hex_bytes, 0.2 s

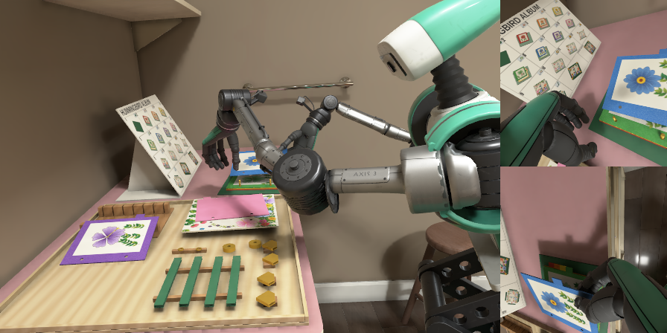R 76 306 1301, -78 20 -59, -5 92 38, 0, tips 16 42 123, 22 53 125, 5 51 124, -12 49 121, -27 51 109. L -75 288 1117, 14 98 15, 67 2 -74, 31, tips 15 -24 125, 21 -70 125, 3 -70 125, -13 -71 121, -28 -72 109. Base. Camera 385, -2 26 97, 100 7 0

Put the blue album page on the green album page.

78480E88980784D7C3FFF800800800800800800800800800800800800800800800800800800800800800AD4800800800800800800800800800800800800800800800800800800
